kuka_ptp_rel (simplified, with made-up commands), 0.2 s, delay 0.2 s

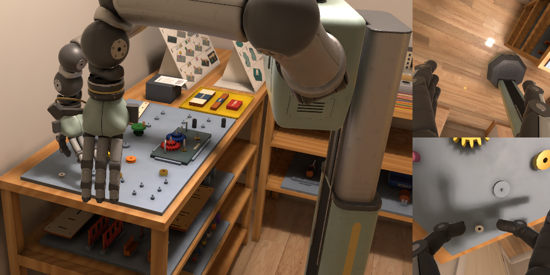R joints 92 11 -124 59 -61 20 5, 642 -135 57, -3 2 -100, -73 68 3, 42, tips 0 -31 129, 23 101 131, 0 29 131, -23 102 130. L joints 151 59 -142 114 -83 26 -137, 448 393 326, 0 0 -100, 0 -100 0, 126, tips 0 76 145, 23 -74 147, 0 -74 147, -23 -74 147. Torso joints 792. Base. Camera 292 1231 806, -2 -90 -43, -100 -1 6

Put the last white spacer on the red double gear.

R: PTP_REL {A1 -1.19, A2 -2.42, A3 -2.28, A4 -4.30, A5 0.72, A6 2.75, A7 -2.39}
R: GRIP(42.3)
L: PTP_REL {A1 -0.04, A2 -0.09, A3 0.06, A4 0.03, A5 0.03, A6 0.03, A7 0.11}
